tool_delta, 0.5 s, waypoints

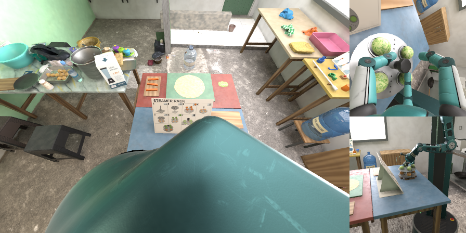R 169 757 198, 79 61 5, 37 -40 -84, 58, tips 0 -37 153, 32 18 152, -33 19 153. Base. Head -52 62. Camera 914, 0 88 47, 100 0 0

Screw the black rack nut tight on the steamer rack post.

R496497503540447485500t500500500i500500500m500500500 B500500500 E501500
